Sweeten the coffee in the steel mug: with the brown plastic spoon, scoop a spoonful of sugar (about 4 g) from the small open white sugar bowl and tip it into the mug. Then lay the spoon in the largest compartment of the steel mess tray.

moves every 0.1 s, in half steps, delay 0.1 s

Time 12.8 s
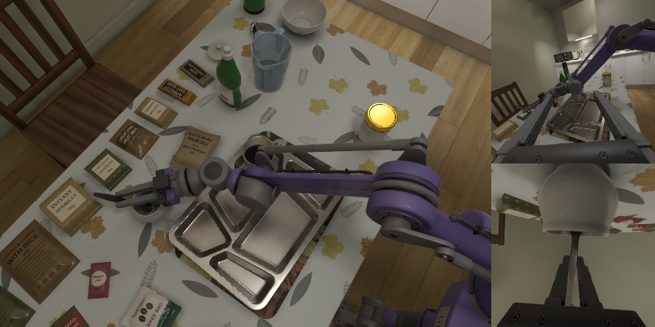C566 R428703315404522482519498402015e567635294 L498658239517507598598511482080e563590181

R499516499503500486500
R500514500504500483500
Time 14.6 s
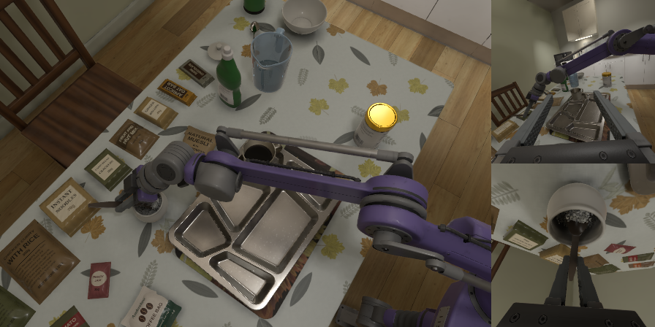C566 R426709314434574486518498402015e564640290 L498658239517507598598511482080e563590181

R490478498
R489474497
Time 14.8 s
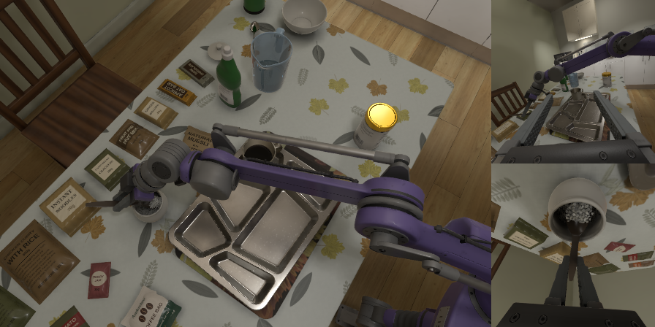C566 R425707314434574486518498402015e563642290 L498658239517507598598511482080e563590181

R492470497
R493468498
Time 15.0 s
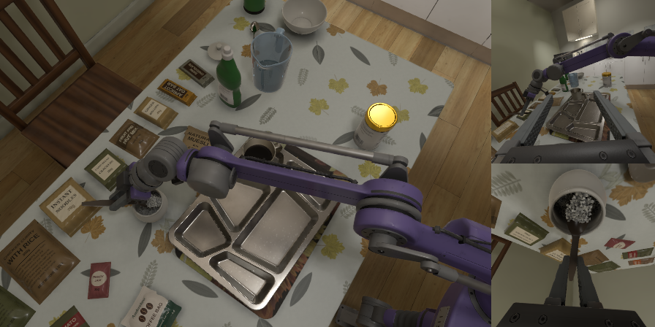C566 R424704314434574486518498402015e563642289 L498658239517507598598511482080e563590181

R496472498
R497480500
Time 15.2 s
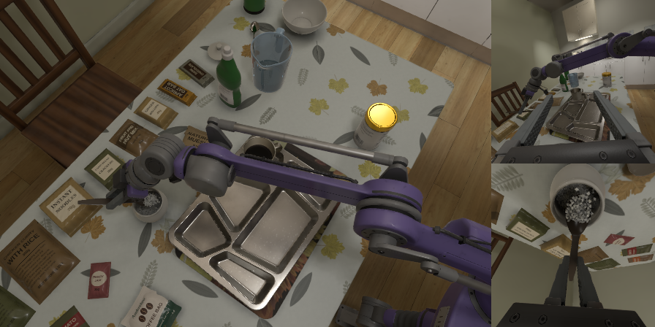C566 R424701313434574486518498402015e563642289 L498658239517507598598511482080e563590181

R499488501
R500496500
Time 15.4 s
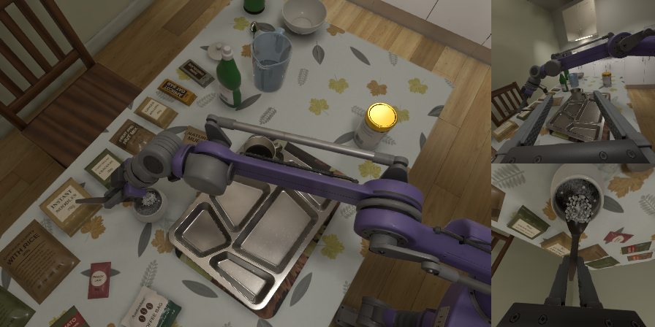C566 R423699314434574486518498402015e563642289 L498658239517507598598511482080e563590181

hold
hold
